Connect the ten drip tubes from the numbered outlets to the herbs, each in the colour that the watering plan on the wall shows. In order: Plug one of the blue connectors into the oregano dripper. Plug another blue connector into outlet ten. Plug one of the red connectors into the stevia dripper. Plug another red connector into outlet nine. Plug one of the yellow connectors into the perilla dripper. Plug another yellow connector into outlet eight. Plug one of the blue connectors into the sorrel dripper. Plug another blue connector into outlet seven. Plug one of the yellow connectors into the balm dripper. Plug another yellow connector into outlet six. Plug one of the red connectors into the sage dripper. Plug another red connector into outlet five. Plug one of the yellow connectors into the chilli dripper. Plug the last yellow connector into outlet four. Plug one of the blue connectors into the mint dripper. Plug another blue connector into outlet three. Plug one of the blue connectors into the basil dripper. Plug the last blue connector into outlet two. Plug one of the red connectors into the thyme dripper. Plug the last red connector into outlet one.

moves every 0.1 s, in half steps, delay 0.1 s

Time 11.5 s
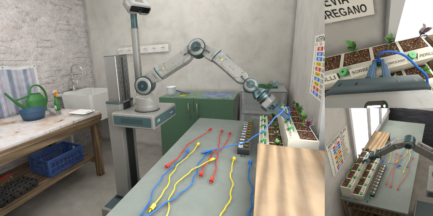C513 R649579497564564457444500417013e551491561

R498502500502500502500
R498498500
R498496500500500500500
hold
hold
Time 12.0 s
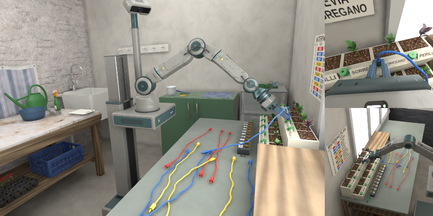C513 R649579497564564457444500417013e550491561

R498498500
R498500500500500500511
hold
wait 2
R498496502
R482478512
